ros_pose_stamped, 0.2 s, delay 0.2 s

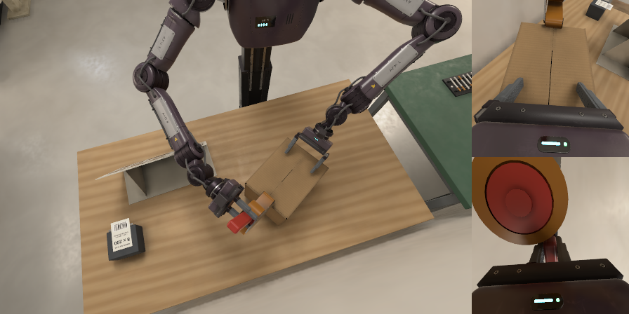R 708 -177 360, 78 63 0, -54 68 49, 22. L 498 59 220, 45 -56 -69, -78 -63 0, 109. Base. Camera 797 -214 1069, -38 3 -92, 15 99 -3
right_pose: {position: {x: 0.7076, y: -0.1766, z: 0.3595}, orientation: {x: -0.057, y: 0.706, z: 0.396, w: 0.584}}
right_gripper: {position: 0.0219}
left_pose: {position: {x: 0.4984, y: 0.0594, z: 0.2197}, orientation: {x: 0.829, y: -0.396, z: 0.355, w: 0.170}}
left_gripper: {position: 0.1095}
base: {forward: 0.0000, left: 0.0000, turn_left: 0.000}

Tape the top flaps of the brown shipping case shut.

right_pose: {position: {x: 0.6753, y: -0.1355, z: 0.3653}, orientation: {x: -0.116, y: 0.698, z: 0.351, w: 0.614}}
right_gripper: {position: 0.0002}
left_pose: {position: {x: 0.4969, y: 0.0619, z: 0.2103}, orientation: {x: 0.834, y: -0.398, z: 0.344, w: 0.166}}
base: {forward: 0.0001, left: -0.0001, turn_left: 0.000}
